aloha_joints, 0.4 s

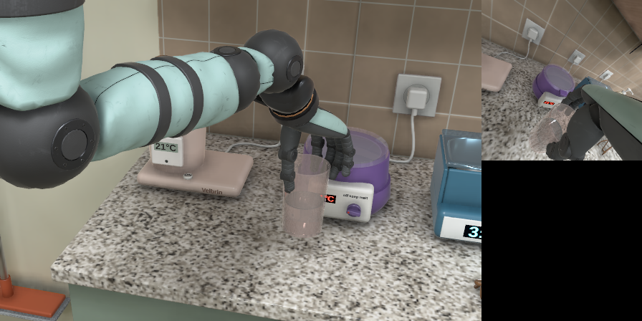R joints -36 -8 100 4 -55 0, 341 247 145, 0 0 -100, 85 53 -1, 59, tips 15 11 124, 24 85 126, 5 86 126, -14 79 122, -35 80 110. Torso joints 591. Base. Camera 10 -493 594, 26 84 -47, 96 -29 2
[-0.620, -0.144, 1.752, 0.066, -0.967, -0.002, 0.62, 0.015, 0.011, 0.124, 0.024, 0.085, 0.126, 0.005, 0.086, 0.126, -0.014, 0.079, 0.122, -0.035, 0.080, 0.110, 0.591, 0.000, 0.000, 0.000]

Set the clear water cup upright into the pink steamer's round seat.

[-0.660, -0.082, 1.692, -0.069, -0.970, 0.004, 0.46, 0.016, 0.030, 0.122, 0.023, 0.075, 0.125, 0.005, 0.079, 0.125, -0.014, 0.080, 0.122, -0.035, 0.080, 0.110, 0.591, 0.000, 0.000, 0.000]
